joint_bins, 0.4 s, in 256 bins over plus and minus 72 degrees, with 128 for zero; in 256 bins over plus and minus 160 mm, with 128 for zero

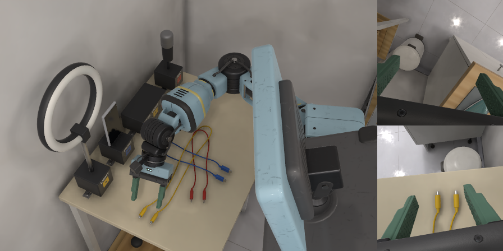R joints 114 47 -90 107 -80 57 -25, 510 -113 924, 8 54 -84, 99 -16 0, 66. L joints 26 115 40 129 -46 100 -127, 289 321 1153, 0 0 -100, 0 100 0, 110. Torso joints 398. Base. Camera 286 466 2024, 11 -62 -78, -98 -17 0

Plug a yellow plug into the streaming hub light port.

123 131 126 128 118 117 140 153 128 128 128 128 128 128 128 255 128 128 128 128
